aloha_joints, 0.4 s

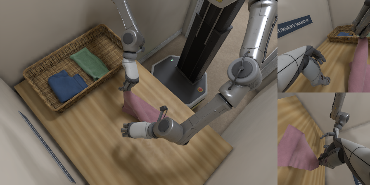R joints 70 23 -93 85 22 -31 30, 695 127 202, 49 -1 -87, 21 97 10, 0, tips 18 45 135, 27 55 136, 6 51 135, -11 52 132. L joints 60 48 -96 43 -16 37 115, 761 301 148, -11 -28 -96, -85 52 -5, 54, tips 13 -15 134, 25 -85 135, 7 -85 135, -12 -86 131. Torso joints 892. Base. Camera 967 524 1089, -31 -34 -89, -80 59 6
[1.055, 0.834, -1.671, 0.753, -0.272, 0.651, 2.012, 0.52, 0.013, -0.015, 0.134, 0.025, -0.085, 0.135, 0.007, -0.085, 0.135, -0.012, -0.086, 0.131, 1.224, 0.406, -1.617, 1.479, 0.379, -0.544, 0.529, 0.00, 0.018, 0.045, 0.135, 0.027, 0.055, 0.136, 0.006, 0.051, 0.135, -0.011, 0.052, 0.132, 0.892, 0.000, 0.000, 0.000]

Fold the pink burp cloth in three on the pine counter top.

[1.063, 0.858, -1.674, 0.785, -0.242, 0.588, 2.152, 0.52, 0.013, -0.015, 0.134, 0.024, -0.085, 0.135, 0.007, -0.085, 0.135, -0.012, -0.086, 0.131, 1.296, 0.440, -1.599, 1.504, 0.409, -0.555, 0.506, 0.00, 0.019, 0.065, 0.127, 0.023, 0.043, 0.131, 0.006, 0.046, 0.132, -0.011, 0.052, 0.131, 0.892, 0.000, 0.000, 0.000]
